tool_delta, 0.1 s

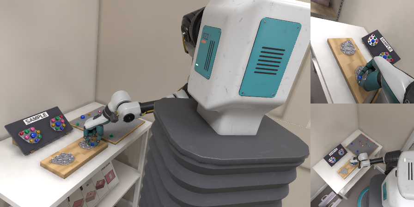R -186 550 806, 0 100 0, -100 0 -7, 1, tips 15 35 124, 16 59 125, 7 44 66, -10 42 59, -21 41 53. Base. Camera 591, 6 38 92, 99 -15 0

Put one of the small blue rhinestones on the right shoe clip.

R500500500500500500503t500497500i500503500m500500500r500500500l500500500 B500500500
